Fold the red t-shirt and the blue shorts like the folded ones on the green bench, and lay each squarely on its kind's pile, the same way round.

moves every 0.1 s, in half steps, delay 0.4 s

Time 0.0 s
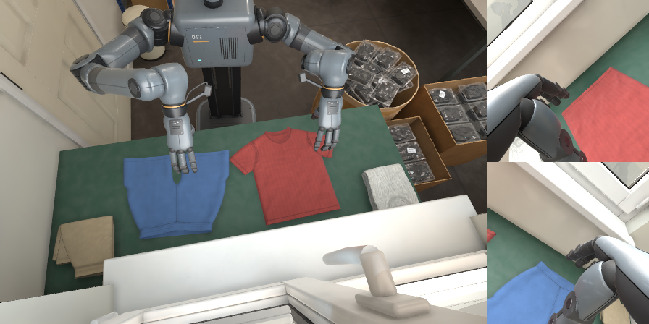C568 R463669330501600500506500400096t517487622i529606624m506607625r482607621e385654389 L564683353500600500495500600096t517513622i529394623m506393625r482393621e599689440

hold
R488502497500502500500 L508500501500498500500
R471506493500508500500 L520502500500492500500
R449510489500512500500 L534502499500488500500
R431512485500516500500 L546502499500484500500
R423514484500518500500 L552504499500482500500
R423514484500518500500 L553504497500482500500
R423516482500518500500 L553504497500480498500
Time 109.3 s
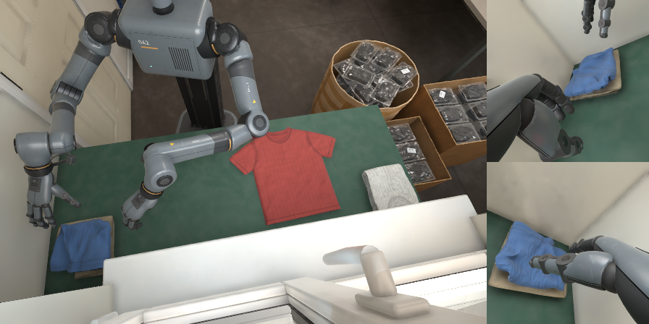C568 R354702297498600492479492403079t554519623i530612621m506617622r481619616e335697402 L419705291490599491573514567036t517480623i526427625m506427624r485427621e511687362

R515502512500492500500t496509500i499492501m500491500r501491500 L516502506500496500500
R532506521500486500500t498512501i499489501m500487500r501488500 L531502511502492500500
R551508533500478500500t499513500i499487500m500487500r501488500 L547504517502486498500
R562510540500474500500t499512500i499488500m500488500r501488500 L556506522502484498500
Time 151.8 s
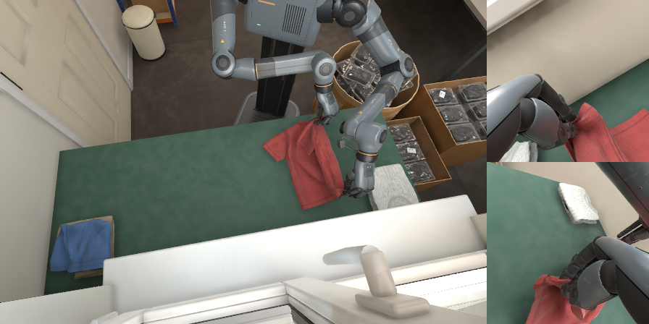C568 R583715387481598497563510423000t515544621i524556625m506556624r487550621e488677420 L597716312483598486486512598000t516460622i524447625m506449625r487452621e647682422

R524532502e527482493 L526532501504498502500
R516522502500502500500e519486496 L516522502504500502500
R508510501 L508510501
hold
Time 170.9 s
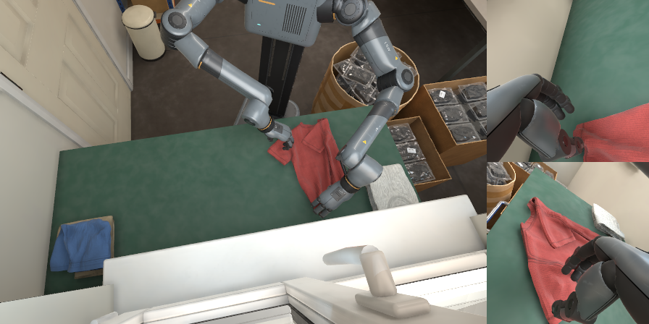C568 R538726366502600499599498487041t517518623i526576625m506576625r485576621e450644419 L575729305500600500580500560038t517480623i526426625m506426624r485426621e633673397

R496512498 L500510504500508500500
R498504500
hold
R500500500
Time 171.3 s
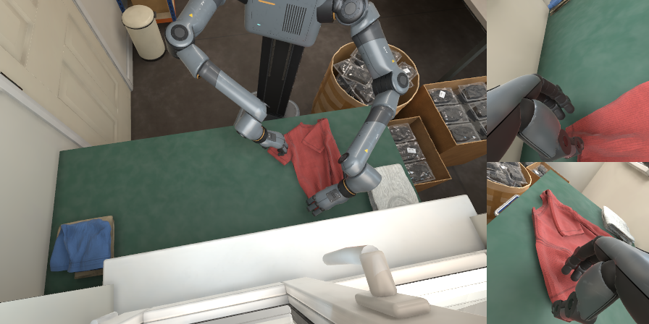C568 R534734362504600500600496498041t517518623i526576625m506576625r485576621e452653419 L573735306500600500590500543038t517480623i526426625m506426624r485426621e630675395

L500502500
R504508500 L500510500
R506516501 L500520500
R506518501 L500522500
R504514500 L500518500
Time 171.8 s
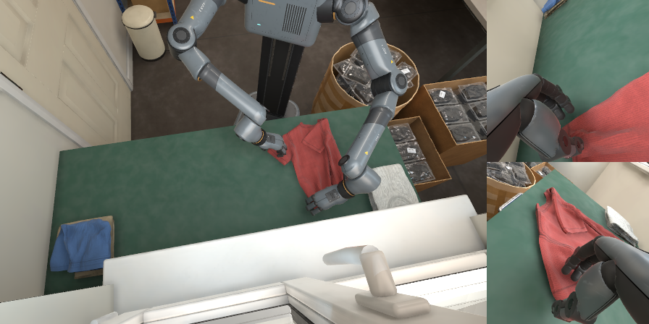C568 R534735362503600500600497500041t517518623i526576625m506576625r485576621e452653419 L573736307500600500591500541038t517480623i526426625m506426624r485426621e630675395

R502512500 L500514502
R502510502 L500514502t499500500
Ri500501500m500501500
R500510500 L502512500
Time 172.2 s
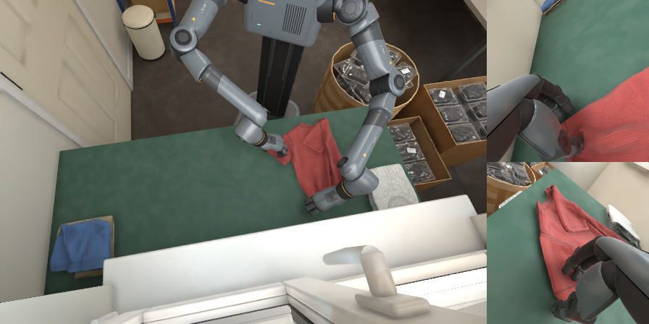C568 R535738362503600500600497500041t517518623i526576625m506576625r485576621e454655419 L573739307500600500591500541038t517480623i526426625m506426624r485426621e628676395

hold
Rm500502500 L502510500
R500508500i500502500
Lt501501501
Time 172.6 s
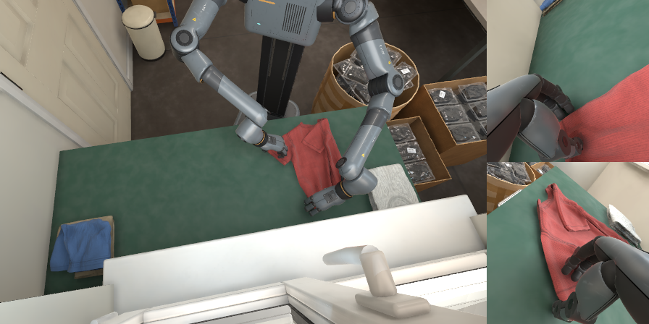C568 R535738362503600499600497499041t517518623i526575625m506575624r485576621e454656419 L573740307500600500591500541038t516480623i526426625m506426624r485426621e628677395

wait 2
Rt501499501
Rm500501501
hold
Rm500501501
L500512500
Rt500503499i500499500m500498500r500496500 Lt500497500i500503500m500502500r500503500
Rt500509499i499492500m500492500r501491500 Lt500495500i499508500m500508500r501508500
Rt500512500i499489500m500488500 L502512500i499507500m500510500r500505500
Rt500505500i499495500m500495500r500497499 Lt500494500m500505500r500505500
Rt501513497i499493498m500495498r500497499 Lt500494500i500504500m500504500r500504500
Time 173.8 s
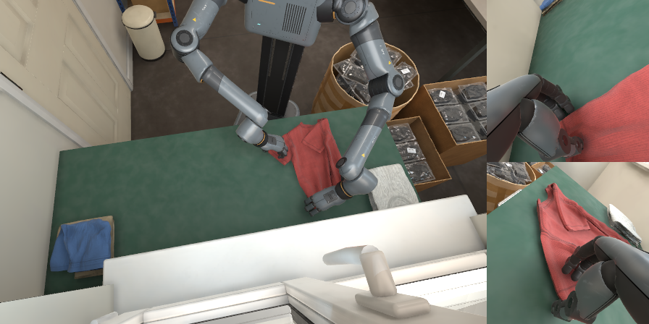C568 R535738362503600499600497500042t517518624i526576624m506576625r485576621e454656419 L573740307500600500591500541038t517480624i526426625m506426624r485426621e628677395

R496510500t503527491i499486496m500491497r500495500 Lt500494500
R496510500t504536485i498480494m500488496 L498512500t500491498i500504499r501506500
Rt503526488m500490497 L498512500t502476493i499511496m500506498r501506500
R496508500t502515493m500493498r500496500 Lt503466488i499516494m500509497r501506500
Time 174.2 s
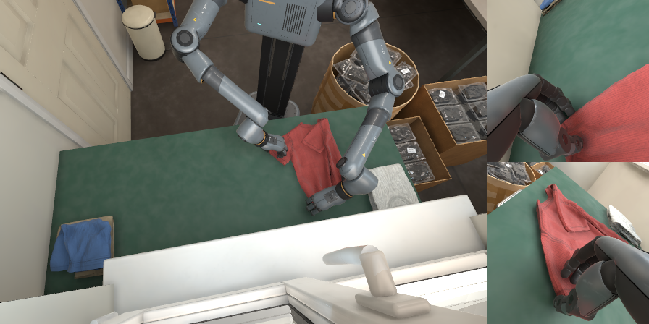C568 R536738362504600499600496500027t517526624i525568625m506569625r486568621e454656419 L574740307500600500591500541028t517478624i525433625m506434624r486433621e628676395

Rt502509497i499490497m500496500r500496500 Lt503474491i499512496r500503500
Rt501504499i499492498m500498500 Lt501489496i500506499m500504499r500502500
R498510500t501499501i500494499m500498500r500497500 L500506498t501496499i500504500m500501500r500502500
Rt500496503i500496500m500499501r500497500 L500508498t500499500i500502500r500503500
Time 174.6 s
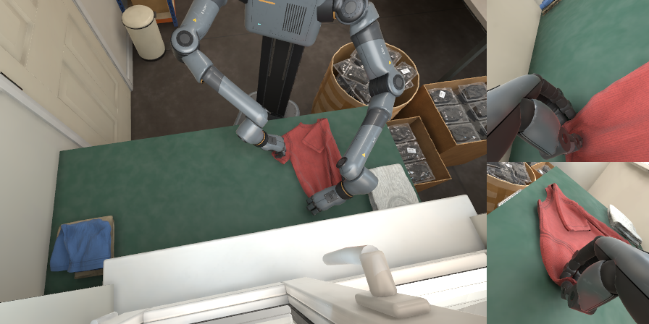C568 R535739362504600500600496500000t517547617i525560623m506560622r486563621e454656419 L574740307501600500591499541009t517466622i525442622m506439623r486440621e628677395

R498510500t500494503i500498500m500500501 Lt500501501i500501500m500501501r500503500
Rt500494503i500499500 L500510500t500502502i500500501m500500501
R496510500m500500501r500498500 L500512500t500504502i500499501
Rt500496501i500500501m500501501 Lr500502500
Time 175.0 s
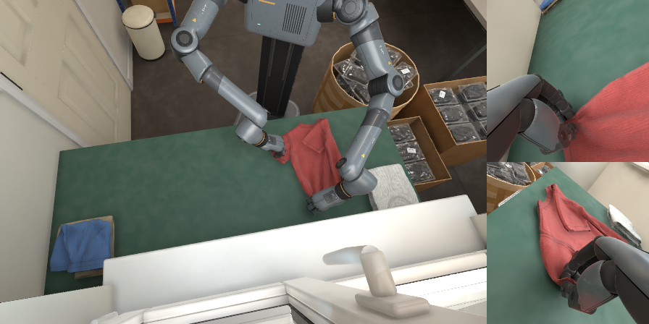C568 R535739362504600500600496500000t517545619i525560623m506560623r486559621e454656419 L573741307500600500591500541001t518460620i524443623m506442623r487443621e628677395

Rt500497501i500501501 Lt500504501
Rt500497501 L502512500t500505502
hold
Rt500498501 Lt500505502
